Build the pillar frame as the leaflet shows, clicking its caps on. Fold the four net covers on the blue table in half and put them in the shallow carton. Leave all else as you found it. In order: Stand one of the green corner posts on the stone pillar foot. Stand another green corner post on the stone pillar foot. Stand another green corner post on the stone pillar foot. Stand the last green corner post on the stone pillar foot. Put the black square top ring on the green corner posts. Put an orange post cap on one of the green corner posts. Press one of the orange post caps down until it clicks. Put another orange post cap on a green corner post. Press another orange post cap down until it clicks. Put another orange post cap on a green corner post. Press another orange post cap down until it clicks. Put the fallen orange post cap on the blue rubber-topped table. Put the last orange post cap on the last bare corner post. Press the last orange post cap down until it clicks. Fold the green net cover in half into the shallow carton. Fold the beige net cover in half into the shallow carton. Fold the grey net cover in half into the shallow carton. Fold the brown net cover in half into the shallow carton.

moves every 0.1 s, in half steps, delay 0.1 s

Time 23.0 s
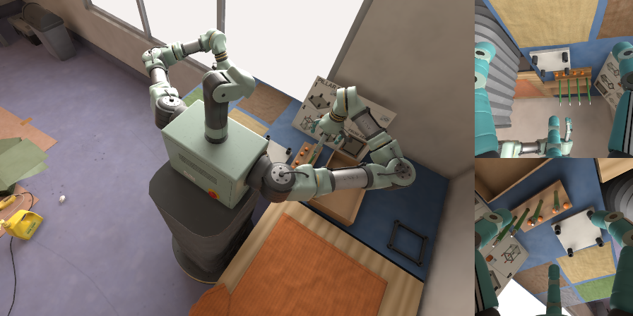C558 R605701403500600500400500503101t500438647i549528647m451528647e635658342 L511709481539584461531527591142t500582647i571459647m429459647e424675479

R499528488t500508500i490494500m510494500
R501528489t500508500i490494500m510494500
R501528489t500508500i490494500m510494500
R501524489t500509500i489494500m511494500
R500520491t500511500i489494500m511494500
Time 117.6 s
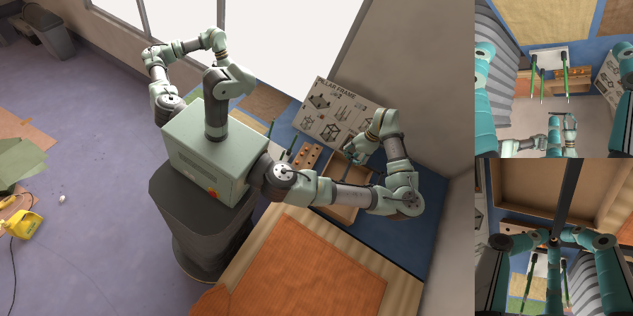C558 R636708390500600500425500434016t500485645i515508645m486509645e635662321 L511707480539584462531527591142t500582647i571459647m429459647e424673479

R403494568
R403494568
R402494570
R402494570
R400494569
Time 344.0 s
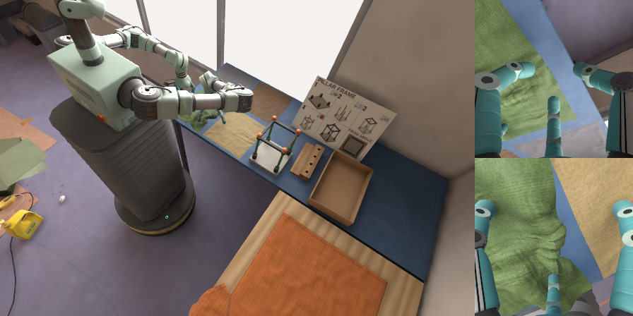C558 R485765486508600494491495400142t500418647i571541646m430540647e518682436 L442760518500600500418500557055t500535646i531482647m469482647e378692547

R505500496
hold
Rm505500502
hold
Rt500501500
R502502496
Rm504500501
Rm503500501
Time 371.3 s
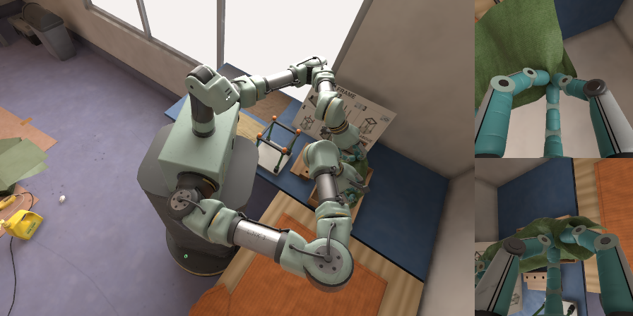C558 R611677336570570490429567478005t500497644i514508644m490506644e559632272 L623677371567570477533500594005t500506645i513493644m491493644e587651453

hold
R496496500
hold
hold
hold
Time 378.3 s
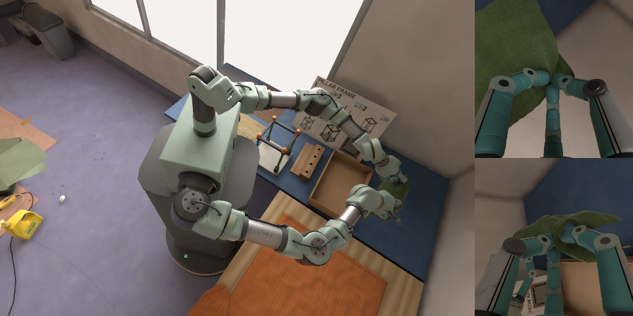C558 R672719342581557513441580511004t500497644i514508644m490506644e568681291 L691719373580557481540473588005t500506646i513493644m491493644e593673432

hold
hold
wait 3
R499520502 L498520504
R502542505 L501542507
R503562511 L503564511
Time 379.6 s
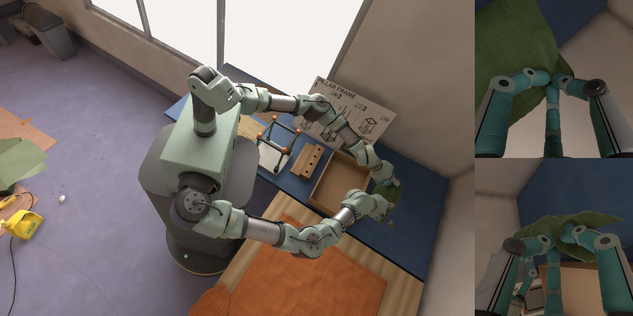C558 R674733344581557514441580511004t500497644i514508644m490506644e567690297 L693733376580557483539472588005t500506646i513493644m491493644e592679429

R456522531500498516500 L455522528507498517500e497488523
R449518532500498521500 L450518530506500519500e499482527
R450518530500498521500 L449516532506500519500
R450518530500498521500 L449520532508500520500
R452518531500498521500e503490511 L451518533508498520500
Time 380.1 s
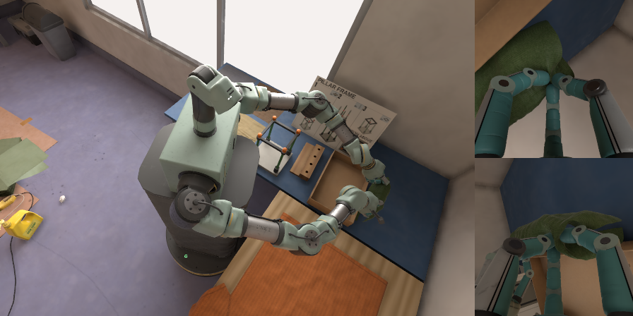C558 R667740350574566515433573511004t500497644i514508644m490506644e567691299 L686740382574566485541473587005t500506646i513493644m491493644e592678434

R452518531500498521500 L452518531508498520500
R452516531499498522500 L453516529506498519500
R453516529499498522500 L453516529505500521500
R453514529498498521500 L453514529505500521500
R453514529498498521500 L453514529507500522500
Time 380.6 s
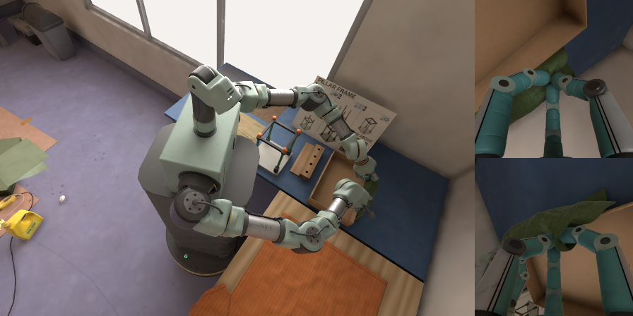C558 R658745357563576516422562510004t500497644i514508644m490506644e568689301 L677744388565576489544475586005t500506646i513493644m491493644e590675441

R453514529498498521500 L454514527507500522500
R455514528497498523500 L454514527507498522500
R454514530497498523500 L455514528505498521500
R454512530498498521500 L455514528505498521500
R455510528498500521500 L455510528505500521500
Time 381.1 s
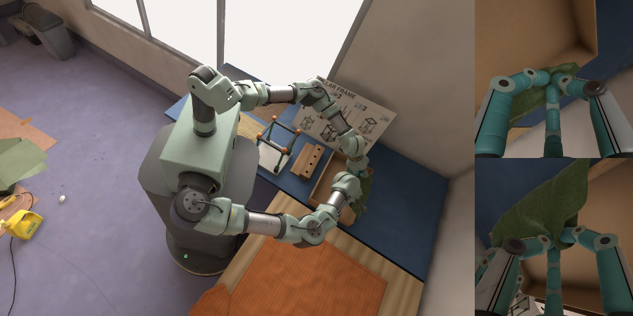C558 R649749363550585515414550508004t500497644i514508644m490506644e569687305 L668748395553585493547478586005t500506646i513493644m491493644e589673446

R456506527496500520500 L455506528505500521500
R458504528496500520500 L458502528505500521500
R458502528496500520500 L459502526503500520500
R458502528496500520500 L459500526503500520500
R457500525494500520500 L458500528503500520500m505505498
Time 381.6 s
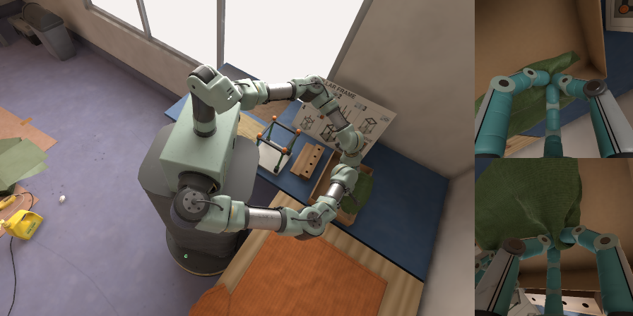C558 R640751369537592513407537506004t500497644i514508644m490506644e569686311 L659751401540592496550482585005t500506646i512493643m491493644e588671450

R456500527495498518500 L457500525505500521500
R459500526495500518500 L460502524503500520500t500495498
R470500518498500512500 L471500516
L484498509501500507500t500494497
hold
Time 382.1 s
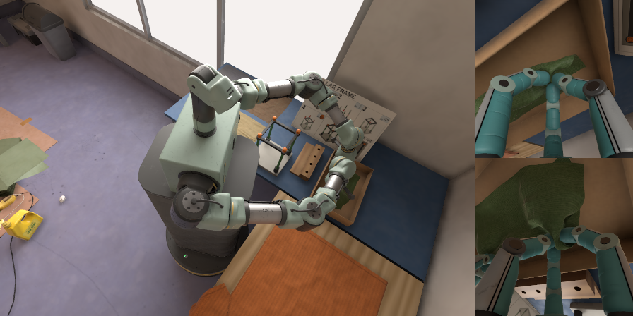C558 R632752375525596510403525505004t500497644i514508644m490506644e570684317 L651752406527596498552488585005t500506646i512493643m492493645e587670453

L496496498502500501500
hold
L496496498
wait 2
R496502498499500502500 L498502499501500503500
R495508497498500504500 L498508499501500507500
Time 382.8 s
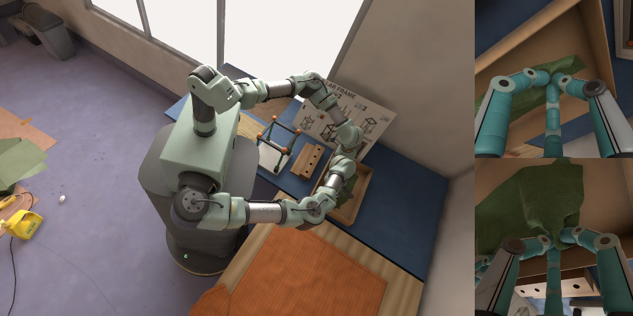C558 R632752375524597510403524505004t500497644i514508644m490506644e570684318 L650752407526597498552488585005t500506646i512493643m492493645e587670453

R496516495497500505500 L498516499501500512500e512508470
R494522494496500507500 L498522499500500516500e513514464
R495526493496500507500 L500526500501500519500
R494528494495500509500 L498528499501500519500
R494524494496500507500 L498524499502500517500
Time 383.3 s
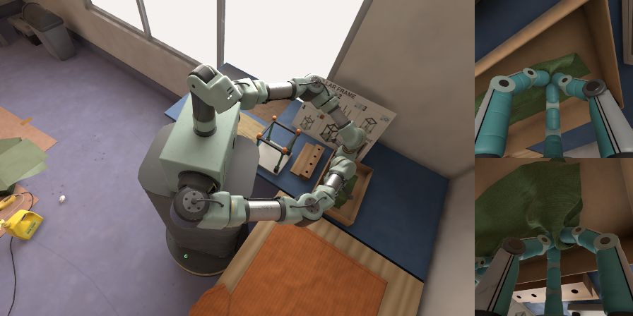C558 R631756375520598508402520505004t500497644i514508644m490506644e569685321 L651756407518598498553492585005t500506646i512493643m492493645e588671449

R493518496497500505500 L496516498502500513500
L496510498501500507500
R496502495499500502500 L496502498
hold
hold
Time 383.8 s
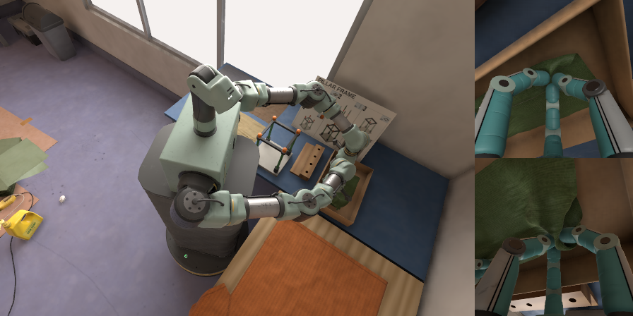C558 R631760374517598507401516504004t500497644i514508644m490506644e568687325 L650760407509600499553496585005t500506646i512493643m492493645e590675444

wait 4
R495496497
hold
hold
hold
Rt500497501i499500500m500501500 Lt500499498i500500501m501503498
Rt500488502i502501502m495503502 Lt500508500i503498502m495499500
Rt500483503i504502503m493504503 Lt500514501i505497503m491497502
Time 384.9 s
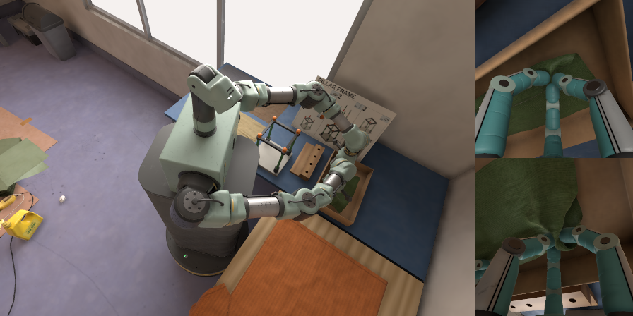C558 R631760374516598506401516504006t500496644i514508644m489506644e568687326 L651760407509600499553496585006t500507646i513492644m491493645e590675444

Rt500485502m493504503 Lt500514501i505497502m491496502
Rt500492501 Lt500508501
Ri501501500
hold
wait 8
R493482492 L498482499
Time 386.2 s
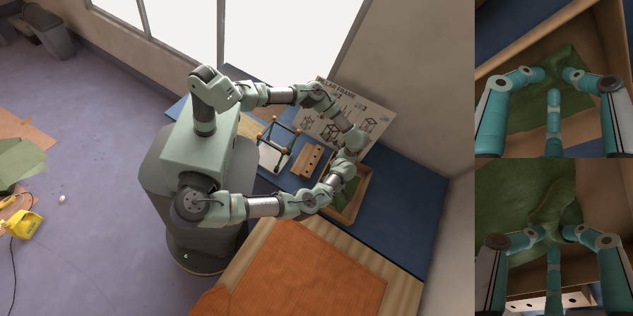C558 R631760374516598506401516504025t500479647i518510646m482510647e568687326 L651760407509600499553496585026t500521647i518489646m482490647e590675444

R490468488501500498500 L498468499499500497500
R489456483 L498456499500500496500
R487452482 L496452498501500494500
R487452482501500498500 L495452497501500494500
R488450484502500496500 L496450498499500493500
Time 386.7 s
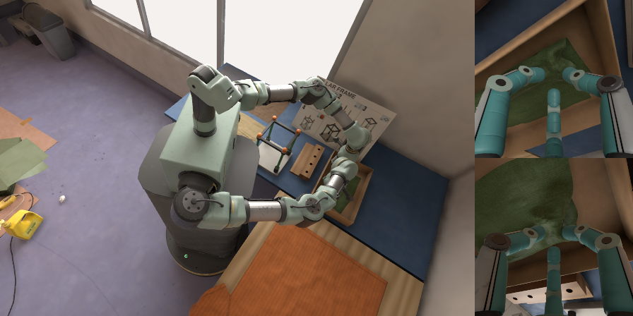C558 R630754372517598507402517504025t500479647i518510646m482510647e569684320 L651754407512599499553495585026t500521647i518489646m482490647e589672446

R490446488503500495500 L496446500500500491500
R491438495504500493500 L496438500499500488500
R492420498505500491500 L491418500500500484500
R490398502505500487500 L489398503499500481500
R488382501506500485500 L487382502498500478500e481430540
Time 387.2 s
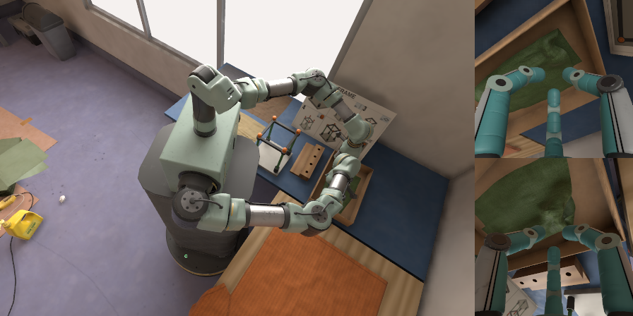C558 R629742371522597509402521505025t500479647i518510646m482510647e571678312 L651742407519598499553491585026t500521647i518489646m482490647e588665451

R487380502507500483500 L487380502499500477500e480436537
R488394501508500486500 L490394502500500479500e483446527
R491418500506500489500 L490418502500500484500e483460523
R494450499 L496450500e494480508
L496476500
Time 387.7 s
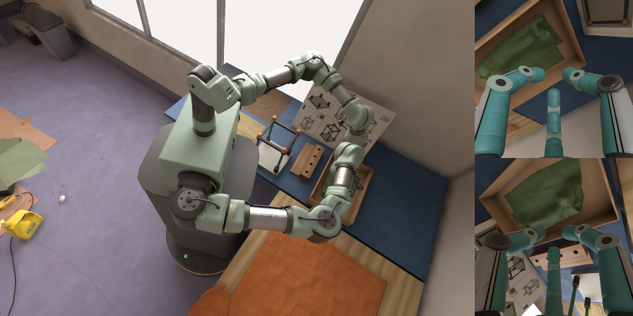C558 R627721371531594513405531506025t500479647i518510646m482510647e572665304 L649720408533594498551484585026t500521647i518489646m482490647e583652460

R498490499
hold
L496496498
hold
R500500496501500498500t500505500i496498500m505497500 L502500496499500497500t500494500i496502500m504503500
R508510489501500494500 L512510490498500495500
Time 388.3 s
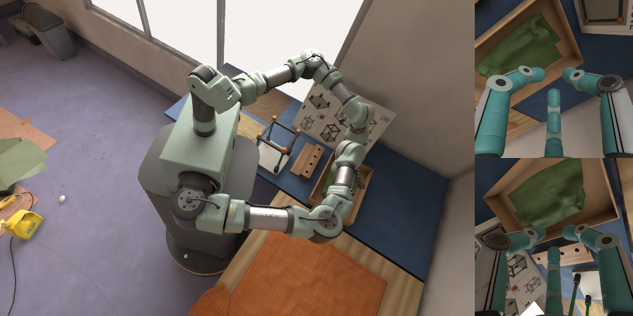C558 R627719372532594513405531506025t500479647i518510646m482510647e572664303 L649719408534594498551484585026t500521647i518489646m482490647e582651461

R520524479500500491500t500505500i496498500m505497500 L525524484498500490500t500494500i496503500m505503500
R531538471500500487500t500505500i496498500m505497500 L539536473498500487500t500494500i496503500m505502500
R539548464502500483500t500505500i496498500m505497500 L550546470497500485500t500494500i496503500m505502500
R543552462503502481500t500505500i496497500 L555550466496500482500i496502500m505503500
R545554458501502480500i496497500 L555552466497500480500i496502500
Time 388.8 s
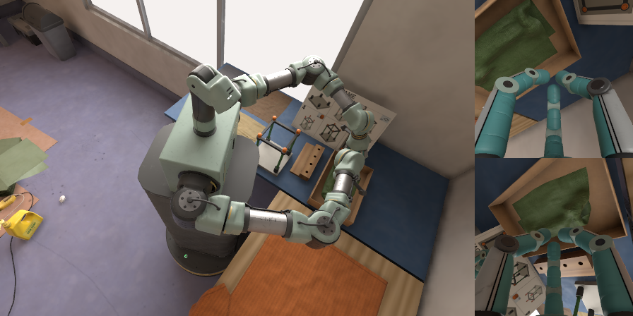C558 R633726367539591514408538506009t500488647i512507647m490506647e572668300 L657725404541591496549482585009t500511647i512493647m489493647e585655457

R544552460501502480500t500503499i497498499m504498498 L555552466497500480500t500496498i496502498m505503497
R544552460501500480500t500506497i493496496m508495495 L554552467497500480500t500500499i498501500m501501500
R544554460501500480500t500501500i499499500m501500500 L555552466496502482500t500501500
R539550464502500483500t500499501i500500501m498501501 L551546468496502482500
R533540468501502485500m498501501 L542538472497502485500
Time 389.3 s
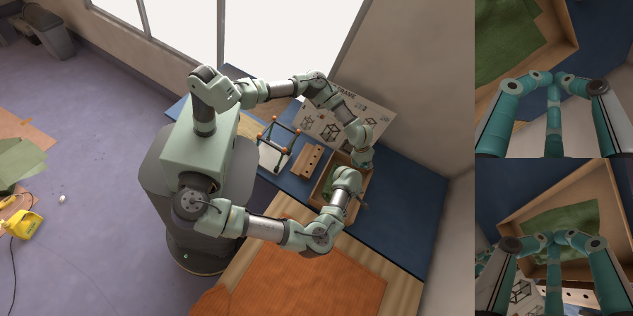C558 R643737359550585514414550507001t500491646i508504646m493504646e570678296 L669737397552585494547478585003t500509646i509495646m492496647e589665449

R521526477501502489500 L528526481498500487500
hold
hold
R498498499
hold
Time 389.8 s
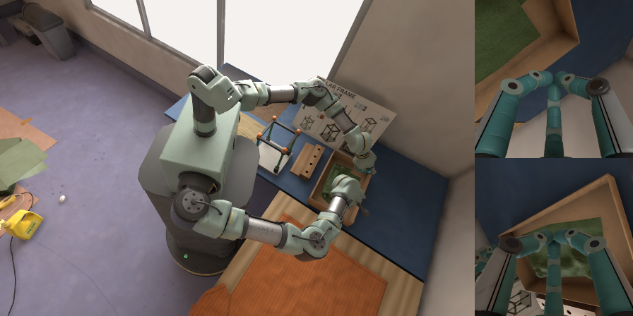C558 R648742356555582514417555508003t500491647i508505647m492505646e568684294 L674741394557582492546476586003t500510647i509495647m492496647e590671444

hold
Le503496490
Le505484487
Le508472481
Le510470478
Le509464475
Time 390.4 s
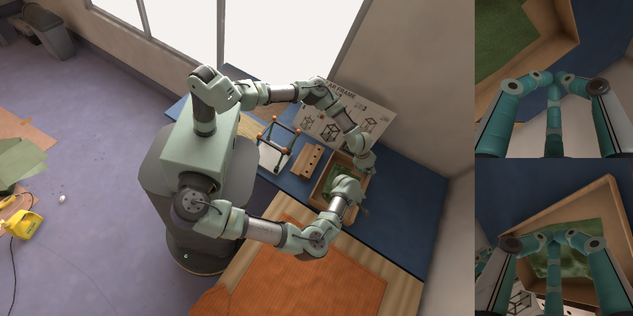C558 R648742356555582514417555508003t500491647i508505647m492505646e568684295 L674741394557582492546476586003t500510647i509495647m492496647e590669443

Le510468473
hold
hold
hold
L496496498
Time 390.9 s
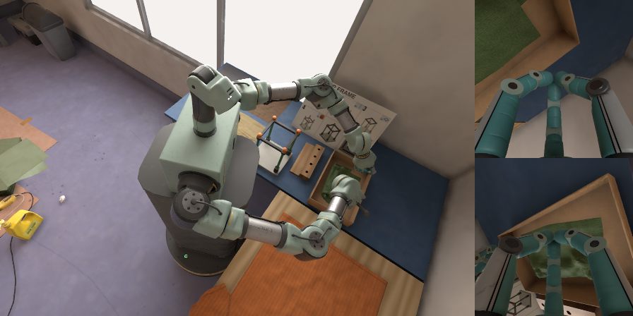C558 R648742356555582514417555508003t500491647i508505647m492505646e568684295 L674741394557582492546476586003t500510647i509495647m492496647e592662440

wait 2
L496498498
L495510497
L496524495
L495544493499500502500
L497558489
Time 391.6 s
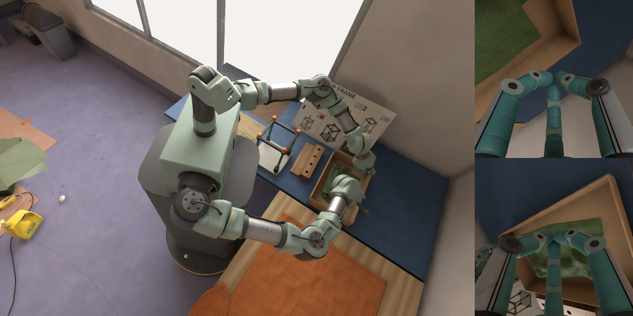C558 R648742356555582514417555508003t500491647i508505647m492505646e568684295 L674743394557582492546476586003t500510647i509495647m492496647e592663440

L495570488e506554463
L495572488e505556462
L494562490498500499500e502546467
L495548493e501542473
L495532493
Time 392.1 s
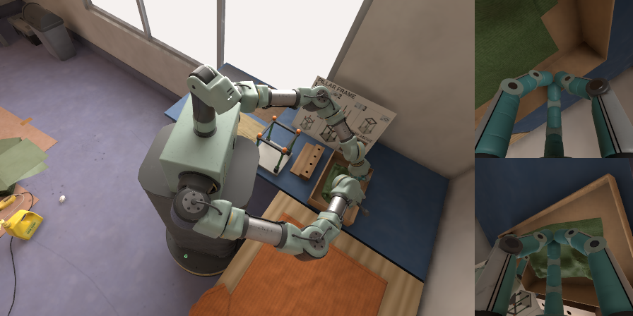C558 R648742356555582514417555508003t500491647i508505647m492505646e568684295 L674757392556582492546477586003t500510647i509495647m492496647e592672435

L495524497
L495516497
L496514500
hold
hold
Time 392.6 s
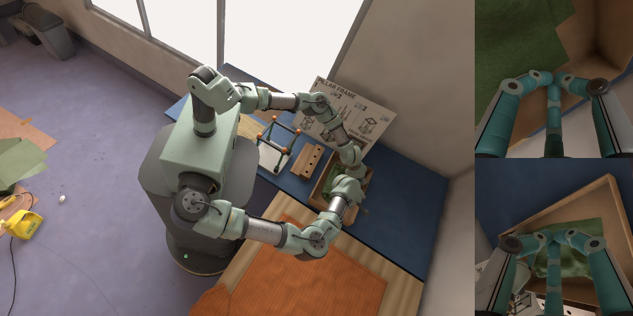C558 R648742356555582514417555508003t500491647i508505647m492505646e568684295 L674763391557582491546477586003t500510647i509495647m492496647e592677432

L495498497
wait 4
L496498500
L496502500
hold
hold
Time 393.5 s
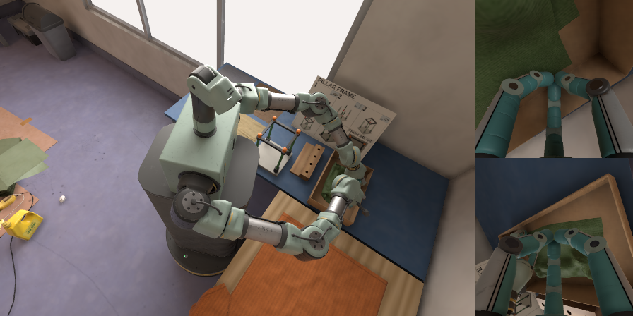C558 R648742356555582514417555508003t500491647i508505647m492505646e568684295 L674764391557582491546477586002t500510647i507496646m492496647e592678432

hold
L494498503502500501500
L491498509i502499502
L488498514i503499502
L487498516502500501500
L487498516i504499502
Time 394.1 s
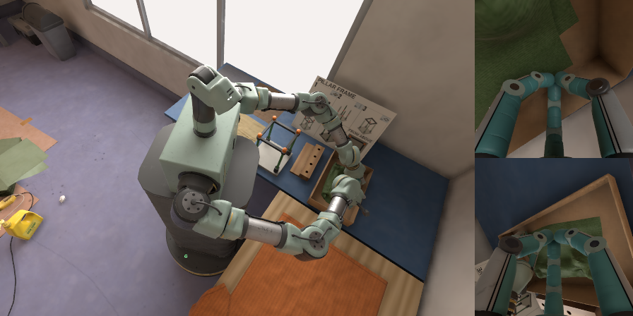C558 R648742356555582514417555508003t500491647i508505647m492505646e568684295 L673764392556582492546477586002t500510647i506496646m491496647e592678433

L488498518i505499502
L488498518504498502500
L489498517i506499502
L490498510
Li506498503
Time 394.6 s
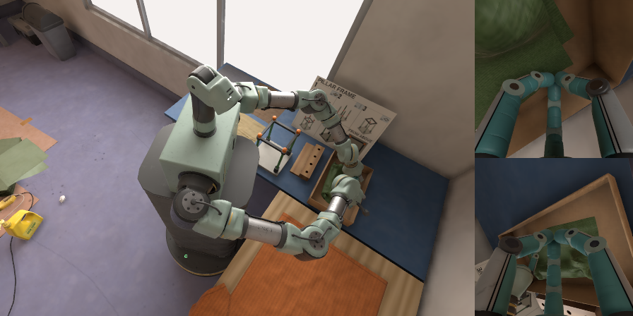C558 R648742356555582514417555508003t500491647i508505647m492505646e568684295 L672764396555583493546477586002t500510647i507496646m491496647e591677436

Li506498503
hold
Li507498503
hold
L494500503
L491500509
L488500514502500501500i508498503
L487500516
L486500518i508497503
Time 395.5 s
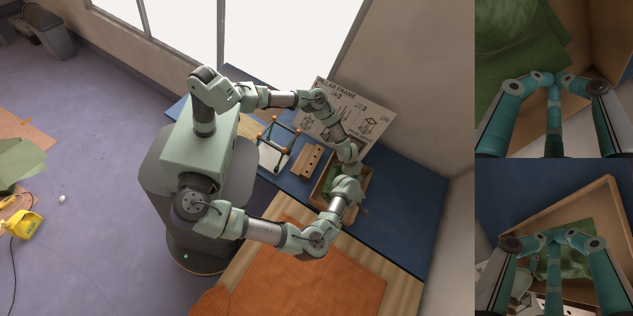C558 R648742356555582514417555508003t500491647i508505647m492505646e568684295 L671764397555583493546476586002t500510647i507496646m491496647e591676438

L486500518502500501500
L486500518504500502500
L486500518i508497503
L486500518
L486500518
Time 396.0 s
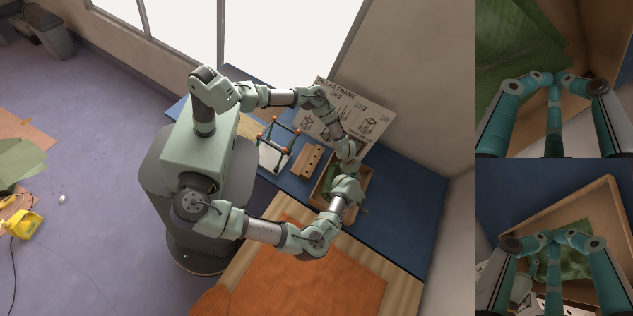C558 R648742356555582514417555508003t500491647i508505647m492505646e568684295 L669764400555584494546476585003t500510647i508495646m491496647e590675441

L488500514502500501500
L492500511
hold
Li508498503
Li508498504
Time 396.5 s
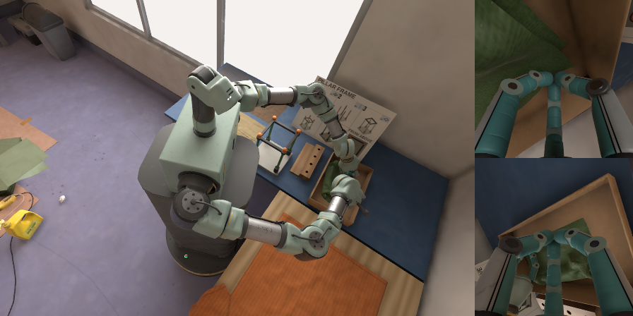C558 R648742356555582514417555508003t500491647i508505647m492505646e568684295 L668764403554584495546475585003t500510647i508495646m491496647e590675443

hold
R496496498t500496500i503502500m496502500 L495498502t500504500i512496503m497497499
R494490499t500488500i511506500m489506500 L495486502t500512500i521491502m489493499
R493484501499500502500t500480500i518510500m482510500 L496470500t500520500i531486500m482489500
R490472502500500504500t500482499i516510500m484509500 L496456500t500518500i533484499m483491500
R487464502499498506500i511507500 L494450499i527485498
R486458501498498508500t500495500 L488448501501500503500i517490498m495497500
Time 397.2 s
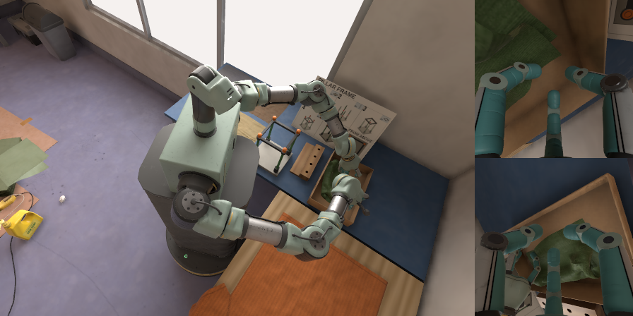C558 R647740356555583514416554508037t500473647i522513646m477513646e569683295 L668760403554584495546475585042t500528647i530486647m477487646e590672444

R484458500498500508500 L483444502500500504500i498499500
R486458501500500509500 L473434504502500508500i487505501e497448514
R485458503500500509500e503480506 L465422506502500510500i484507501e495438518
R485456503500500509500e506476510 L458410507502498513500i489505501
R485456503498500508500 L455408508501498514500
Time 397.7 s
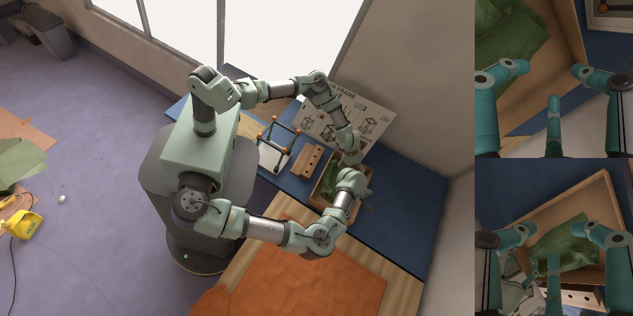C558 R645733357550586514413549507048t500468647i528516646m473516646e570676294 L665749404551586496547476585052t500532647i534481646m472484646e589663448

R485458503498500508500 L455406508501500514500
R486458501498500508500 L455406508501500514500
R486458501498500508500 L456406506501500514500
R487458500498500508500 L456408506502500513500i499500500
R487462500499498506500 L463422505502500513500
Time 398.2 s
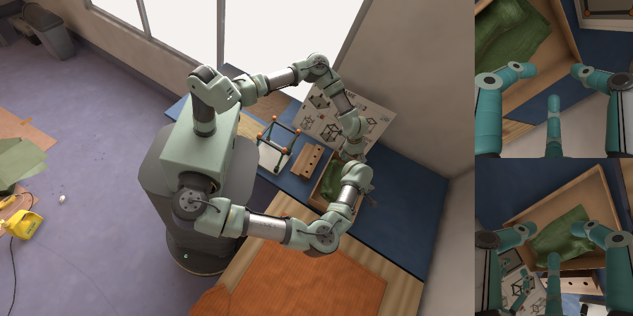C558 R642725357544589512410544507048t500468647i528516646m473516646e571670295 L656731406543590497548480585048t500532647i528484647m472484646e585649455

R489470499499498506500 L469438504
L480462503501500507500
hold
R496496500 L496490500
hold
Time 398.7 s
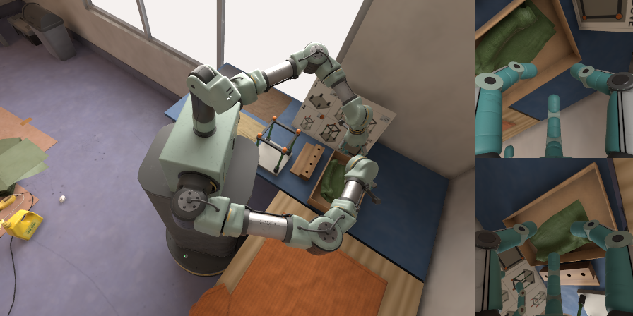C558 R641720358541590512409540506048t500468647i528516646m473516646e571666296 L650719407537593497550483585048t500532647i528484647m472484646e582642458

hold
R496496498
L499506497t500492500i493505500m507504500
L503522495501500498500t500488500i490506500m510506500
L508546493t500488500i489506500m510506500
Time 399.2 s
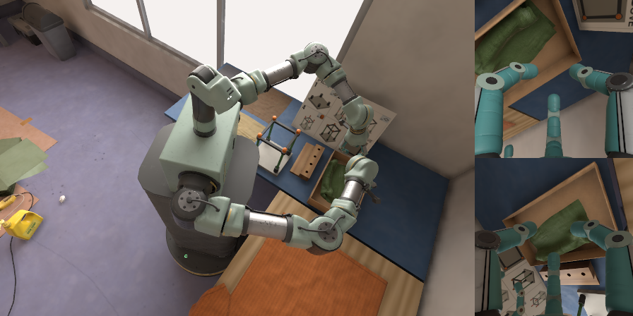C558 R640720358541590512409540506048t500468647i528516646m473516646e571666296 L651720407537593497550483585041t500528647i525486647m475486647e582641457

L513570489499500497500t500492500i493504500m507504500
L517588489t500496499i495503498m505503498e526558468
L518596487499500497500t500497500i497502500m503501500e526562464
L520598488499500497500t500498499i497502499m502501499e526566460
L518598487t500496498i494503498m505503498
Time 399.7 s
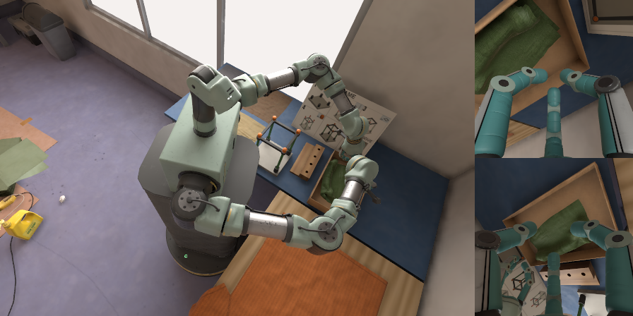C558 R641720358541590512409540506048t500468647i528516646m473516646e571666296 L654735405538593497550482585019t500517646i515491646m485491646e586650453

L518598487499500497500t500499500i499500500m500501500
L519596485498500495500t500497500i497502499m503502499
L517590489t500501502i502499502m499500502
L515574490t500499500i498501500m502501500
L508552493t500501500i502499501m499499501
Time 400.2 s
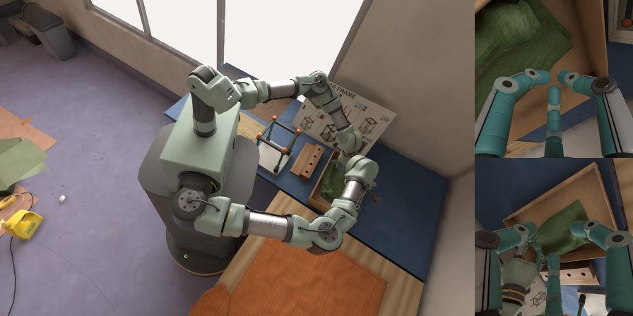C558 R641720358541590512409540506048t500468647i528516646m473516646e571666296 L659756403540592496549482585013t500515646i512493646m487493646e590664446

L503534495t500501500
L499522497
L496516498
L496512498
hold
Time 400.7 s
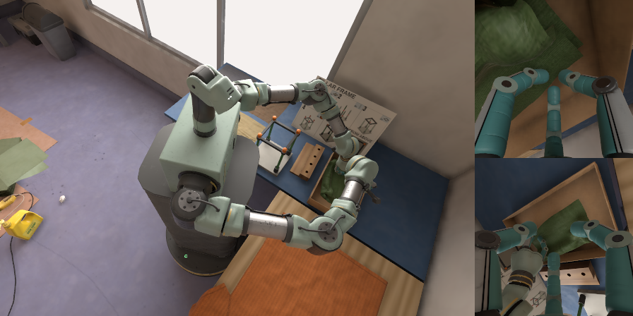C558 R640720358541590512409540506048t500468647i528516646m473516646e571666296 L660763402540592496549482585015t500515646i513492646m486492646e590671443

hold
hold
L502498496
L506498492499500497500
L509498487i503498502
L510498485498500495500
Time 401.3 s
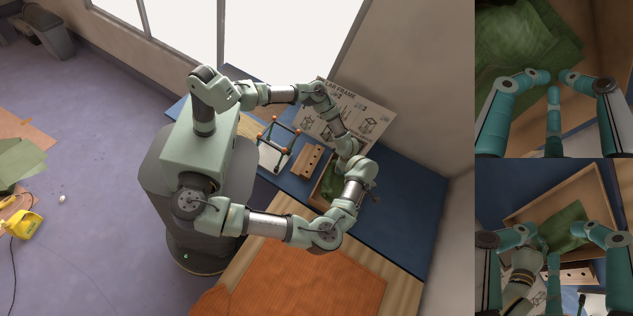C558 R640720358541590512409540506048t500468647i528516646m473516646e571666296 L661764402540591496549482585014t500515646i512493645m486492646e590672442

L510498485
L512498486i503497502
L512498486499500497500
L510498485498500495500i503497502
L510500485
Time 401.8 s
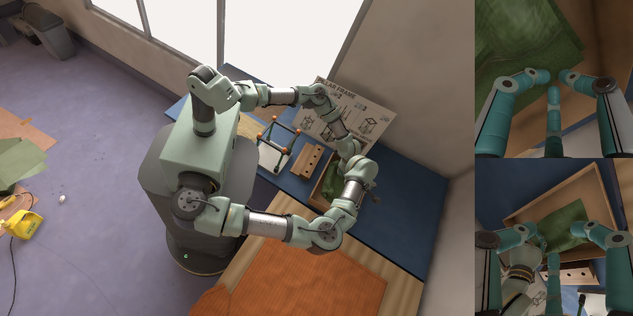C558 R640720358541590512409540506048t500468647i528516646m473516646e571666296 L664763399542590495549481585014t500515646i513493646m486492646e591673439

L509500487i503496502
L507500490499500497500i503496502
Li504496503
hold
L496500498i504496503
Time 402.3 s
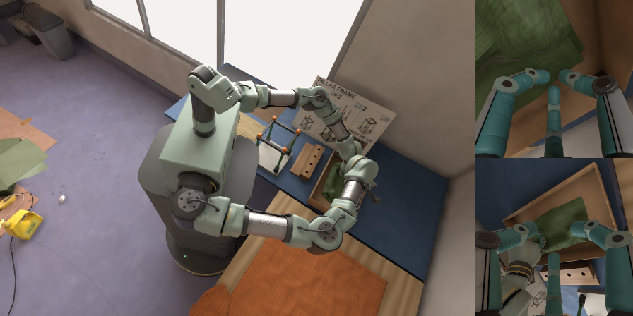C558 R640719358541590512409540506048t500468647i528516646m473516646e571666296 L666763397545589495548481585014t500515646i513493646m486492646e591674437

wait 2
R489494492502504501500 L496478498t500509500i513491502m493496500e502486496
R477488483502508501500 L496454498t500517500i523485501m486492500e504470502
R463480471502514501500 L496434498t500515500i524484500
R451474460502518501500 L495424497i513492499
R442470456502520501500 L494422499i500501499
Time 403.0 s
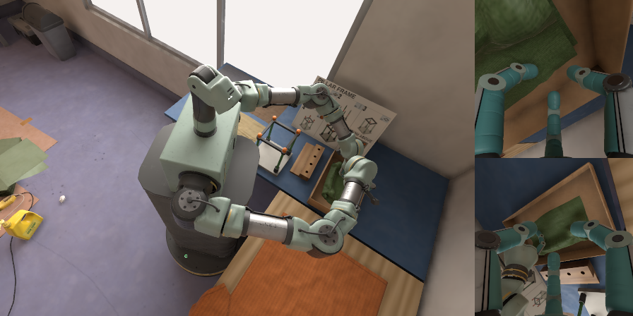C558 R638719356541591511409540509048t500468647i528516646m473516646e571665293 L666759397545589494548481585045t500529647i530481648m476486646e592670438

R439470454504522502500 L492422498500502500500i494505499
R440470455504522502500 L474414493503508499500
R442470456504522502500 L454406484506514501500i496503500
R442470456503522504500 L436398480508520502500e486418526
R440470455501520503500 L426396477510522503500e486420522
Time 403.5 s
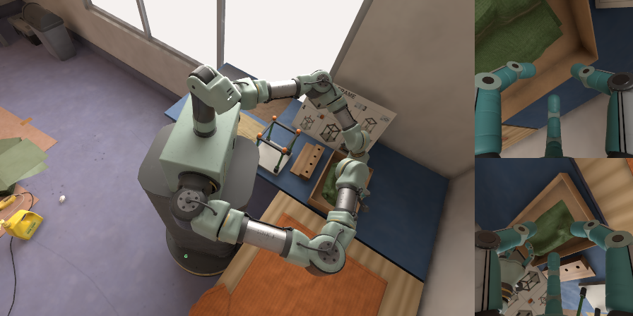C558 R627713347542591507411539524048t500468647i528516646m473516646e568661281 L663742396545589494551480584049t500532646i529483646m473484646e590659444

R440470455501520503500 L424394477510522503500e482420522
R440470455502520501500 L425394476511522501500e481428519
R440472455504522502500 L426394477511522501500e479428514
R441470453504522502500 L426396477510522503500e476428510
R443470454503522504500 L427394475510522503500
